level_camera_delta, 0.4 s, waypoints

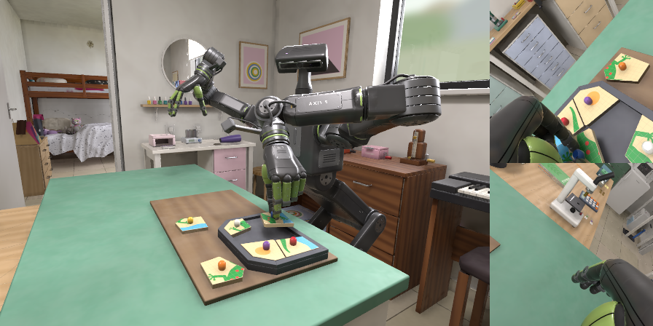R -198 30 1009, 0 100 0, -85 0 -52, 96, tips 15 -12 123, 21 106 124, 4 106 125, -13 107 122, -28 104 102. L 64 215 544, -1 100 0, -21 0 98, 1, tips 15 -35 125, 16 -58 126, 7 -44 67, -10 -41 60, -22 -41 54. Camera 1083, 0 20 98, 100 -1 0

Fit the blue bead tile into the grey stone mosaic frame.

R500500500500500500500 L508514485500479499499t500492498i501507498m500500501r500500500l500500500
